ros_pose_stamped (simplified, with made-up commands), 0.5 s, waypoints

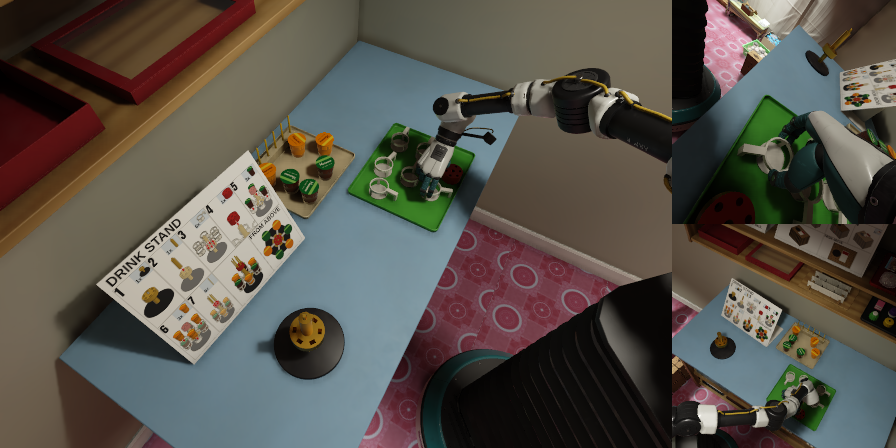R 152 -642 842, 0 0 -100, 74 67 0, 48, tips 15 15 124, 24 79 126, 6 78 125, -10 40 62, -21 39 55. Base. Camera 610 -32 1745, -14 -52 -84, -97 26 0
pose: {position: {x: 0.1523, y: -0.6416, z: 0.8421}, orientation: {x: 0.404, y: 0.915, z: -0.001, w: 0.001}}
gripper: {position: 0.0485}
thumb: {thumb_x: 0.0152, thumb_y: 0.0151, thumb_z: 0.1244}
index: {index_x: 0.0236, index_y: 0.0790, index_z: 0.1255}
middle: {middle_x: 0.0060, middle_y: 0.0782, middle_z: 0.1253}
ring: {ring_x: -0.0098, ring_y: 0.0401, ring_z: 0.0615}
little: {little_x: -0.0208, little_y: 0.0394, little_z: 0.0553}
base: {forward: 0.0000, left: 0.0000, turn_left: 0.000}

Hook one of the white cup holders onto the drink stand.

pose: {position: {x: 0.1819, y: -0.6338, z: 0.8826}, orientation: {x: 0.427, y: 0.904, z: 0.000, w: 0.001}}
gripper: {position: 0.0335}
thumb: {thumb_x: 0.0170, thumb_y: 0.0366, thumb_z: 0.1203}
index: {index_x: 0.0225, index_y: 0.0675, index_z: 0.1243}
middle: {middle_x: 0.0060, middle_y: 0.0669, middle_z: 0.1230}
ring: {ring_x: -0.0098, ring_y: 0.0406, ring_z: 0.0582}
little: {little_x: -0.0209, little_y: 0.0397, little_z: 0.0530}
base: {forward: -0.0001, left: 0.0000, turn_left: 0.000}
